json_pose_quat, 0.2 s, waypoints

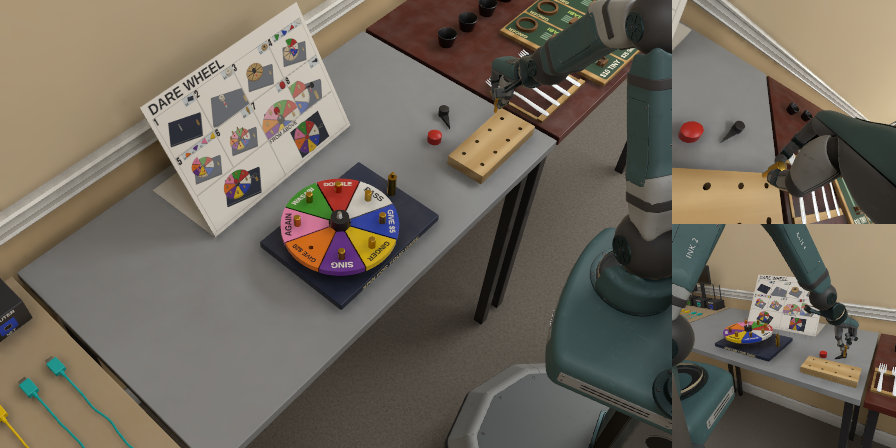R 428 -378 108, 6 -7 -100, 67 -73 9, 2, tips 15 33 124, 16 57 125, 7 43 69. Base. Camera 158 861 1224, 29 -55 -78, -88 -47 -1
{"arm": {"position": [0.428, -0.378, 0.108], "rotation": [0.042, 0.931, 0.363, 0.017], "gripper": 0.002, "thumb": [0.015, 0.033, 0.124], "index": [0.016, 0.057, 0.125], "middle": [0.007, 0.043, 0.069]}, "base": [0.000, 0.000, 0.000]}

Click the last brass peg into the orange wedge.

{"arm": {"position": [0.448, -0.321, 0.121], "rotation": [0.041, 0.910, 0.412, 0.018], "gripper": 0.000, "thumb": [0.016, 0.047, 0.119], "index": [0.018, 0.043, 0.120], "middle": [0.007, 0.043, 0.066]}}
